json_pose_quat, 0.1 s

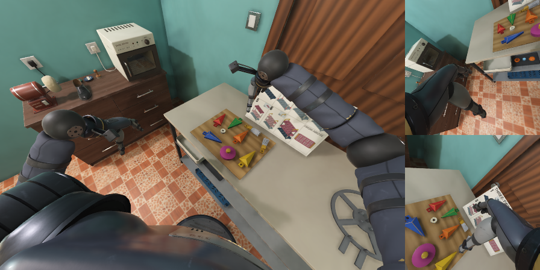R 628 -30 297, 0 0 -100, 100 0 0, 96, tips 15 -12 123, 21 106 124, 4 106 125, -13 107 122, -28 104 102. L 333 383 228, 0 0 -100, -100 0 0, 96, tips 15 12 123, 21 -106 124, 4 -106 125, -13 -107 122, -28 -104 102. Base. Head 18 53. Camera 122 23 665, 58 18 -79, 30 -95 0
{"right": {"position": [0.628, -0.030, 0.297], "rotation": [0.000, -0.707, -0.707, 0.001], "gripper": 0.096, "thumb": [0.015, -0.012, 0.123], "index": [0.021, 0.106, 0.124], "middle": [0.004, 0.106, 0.125], "ring": [-0.013, 0.107, 0.122], "little": [-0.028, 0.104, 0.102]}, "left": {"position": [0.333, 0.383, 0.228], "rotation": [0.001, 0.707, -0.707, 0.000], "gripper": 0.096, "thumb": [0.015, 0.012, 0.123], "index": [0.021, -0.106, 0.124], "middle": [0.004, -0.106, 0.125], "ring": [-0.013, -0.107, 0.122], "little": [-0.028, -0.104, 0.102]}, "base": [0.000, 0.000, 0.000], "head": [0.305, 0.917]}

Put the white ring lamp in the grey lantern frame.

{"right": {"position": [0.627, -0.030, 0.297], "rotation": [0.000, -0.707, -0.707, 0.000]}, "left": {"position": [0.332, 0.383, 0.229]}, "base": [0.011, 0.001, 0.097]}
